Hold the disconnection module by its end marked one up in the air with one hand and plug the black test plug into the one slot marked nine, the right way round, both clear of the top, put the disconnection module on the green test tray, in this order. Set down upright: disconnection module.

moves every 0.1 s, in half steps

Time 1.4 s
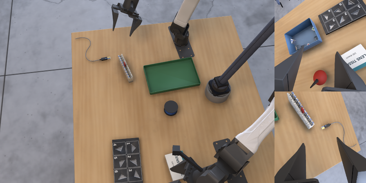C561 R477764472456576453411455510075 L516764315439579493548544576075

R500500500500500500460 L500500500500500500473
R499502498503496501460 L499500506497504499500
R495504496507490503460 L497502514494512499500
R490506492512480504481 L493502526492520498500
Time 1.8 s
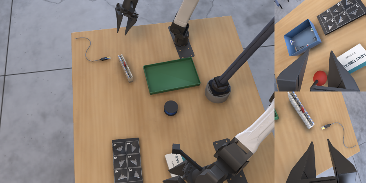C561 R476764472457577453411454506032 L516764317439579495552545573048

R486508490518472505500 L491504537486530497500
R485510488520468506500 L488504547483536497500
R486512486522466507500 L487504549482538498500
R485510484523464506500 L485502553480538499500
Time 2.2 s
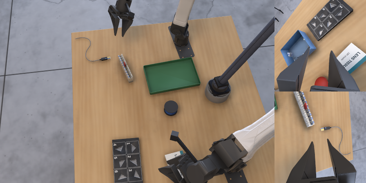C561 R473766469462581455415450482032 L514765326440580501567550555048

R483510485523464506500 L483502554480538499500
R483510485523464506500 L483500554481538500500
R483510485522464505500 L485500553481538500500
R482508483522464505500 L484500556481540500500
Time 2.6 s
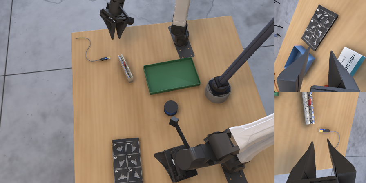C561 R469767466468586459424451457032 L511766336442581507579554530048

R483508485523464506500 L483500557481540500500
R485508484523462506500 L481498558482538502500
R485508484523462506500 L480498556482538502500
R483508485523464506500 L479498559482538502500
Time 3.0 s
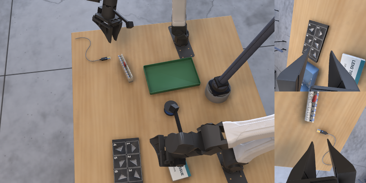C561 R465768463473590465439456434032 L508766347444582513583556504048

R484510487523464506500 L479500559483538504500
R484512487522464505500 L482498560483538504500
R482512488522464505500 L481498558482540505500
R483512489522464507500 L479496559482540505500
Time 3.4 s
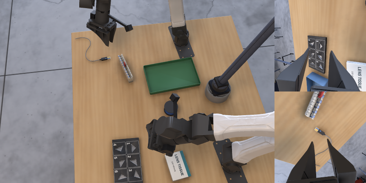C561 R462770460476593472458464417032 L505765358447583518580556477048

R485514491522464507500 L479500559484540505500
R487516492523464506500 L480500561484538505500
R486518493523464506500 L480500561483538507500
R488518493523464506500 L480498561483540507500
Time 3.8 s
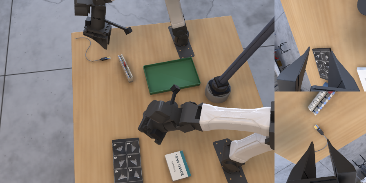C561 R459773458477595479479475405032 L502766369450584522570554452048

R488520493523464506500 L479498562486540507500
R487520494523464506500 L479498562486540507500
R488522496522464507500 L479500559486538507500
R488522496520466506500 L481500558484540508500
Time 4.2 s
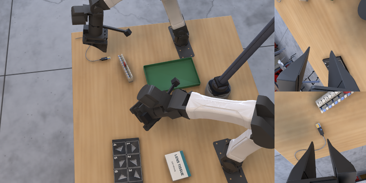C561 R457777457477596488502488401032 L499765381454584527553551432048

R490520499519470507500 L483502557486540507500
R493518500515476505500 L484502556486540507500
R494514499512482504500 L486502555486540507500
R497510499508488502500 L489502553486540507500
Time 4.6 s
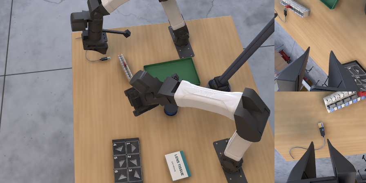C561 R456780457475597493516497401032 L496765391457585531531546417048

R498506501 L489504553486540507500
L488506551486540507500
L485508550486540507500
L486508548487540509500
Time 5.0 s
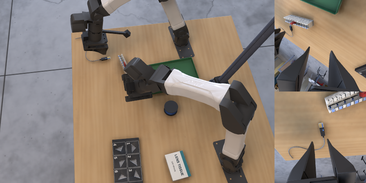C561 R456780457475597493518498402032 L493766401461586534506539408048

L488508547488540508500
L491508544488542508500
L492508546488542508500
L491508544488542508500
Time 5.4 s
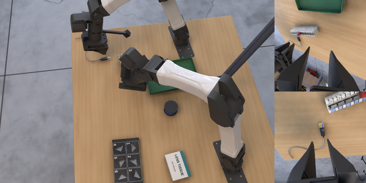C561 R456780457475597493518498402032 L491767409465586537480532407048

L493508543488540508500
L493508540488542508500
L494510538489542509500
L494512535489542509500
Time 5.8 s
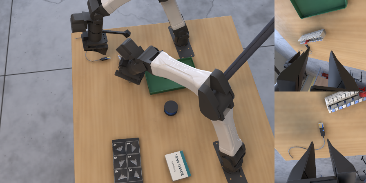C561 R456780457475597493518498402032 L490769416470587539455524414048

L493512533489540509500
L494514530489540509500
L494514528489540509500
L497516524489542509500
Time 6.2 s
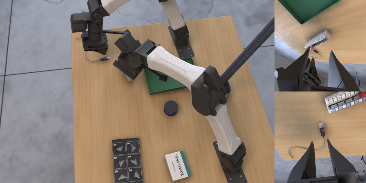C561 R456780457475597493518498402032 L488771422475588540433514427048

L497516524492542510500
L497518521492542510500
L498518518492542510500
L498518516492538510500
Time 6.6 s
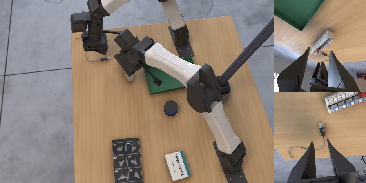C561 R456780457475597493518498402032 L487774425480589542416506446048

L499518513494534509500
L498518508494528506500
L501514504496522505500
L502508503498514504500
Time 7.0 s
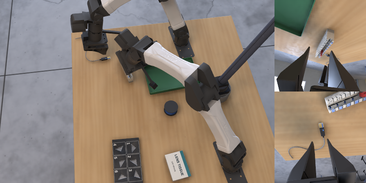C561 R456780457475597493518498402032 L487776427482589542408500461048

L501506502
L499504503500504500500
L499502503
hold
hold
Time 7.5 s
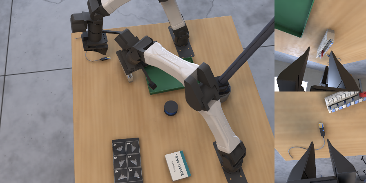C561 R456780457475597493518498402032 L487776427483589542407500462048

R498510497 L493512497499504498500
R496522491498500501500 L480526492497508499500
R495534489497502502500 L475542495496510501500
R493544490 L473552499497512502500
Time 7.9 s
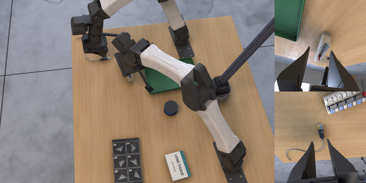C561 R455784455475596493517497402032 L484782426484590541406499466048

R493544493 L479554509497510502500
R494538494 L489550512
R495528496 L492538510
R498522497 L496526508
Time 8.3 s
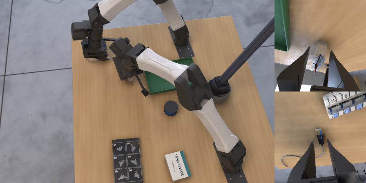C561 R454791455474596492517497402032 L482789428485590541405498469048

L496516505
hold
R499504498
hold
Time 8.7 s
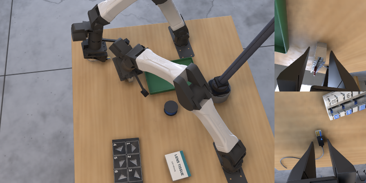C561 R454792455475596493517497402032 L482791428485590541405498469048

R501502497500502500468 L500504500498502501460
L500504500498502501460
L500502500500500500460
L500502500500500500478
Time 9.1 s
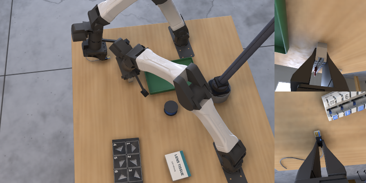C561 R454792454475596493517497401011 L482791428485590540405498470019

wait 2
R502480499 L500480500
R507458496498500501500 L502456499
R521434491497494502500 L507434496500508507500
R533426485493486504500 L512422490502518513500
